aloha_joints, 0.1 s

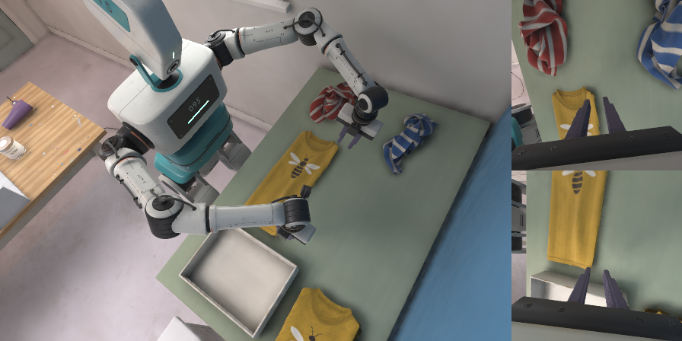R joints 101 15 -115 61 -60 88 -50, 518 -127 81, -25 0 -97, 97 -1 -25, 30. L joints 104 30 -120 64 118 -88 -63, 522 261 81, -26 0 -97, 97 0 -26, 30. Torso joints 301. Base. Camera 770 -321 1004, -43 30 -85, 80 57 -20
[1.809, 0.521, -2.098, 1.115, 2.064, -1.544, -1.103, 0.24, 1.762, 0.268, -2.007, 1.064, -1.044, 1.529, -0.874, 0.24, 0.301, 0.000, 0.000, 0.000]

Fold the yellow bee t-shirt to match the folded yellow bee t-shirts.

[1.810, 0.521, -2.095, 1.122, 2.063, -1.543, -1.110, 0.24, 1.772, 0.279, -2.007, 1.102, -1.052, 1.517, -0.864, 0.24, 0.301, 0.000, 0.000, 0.000]
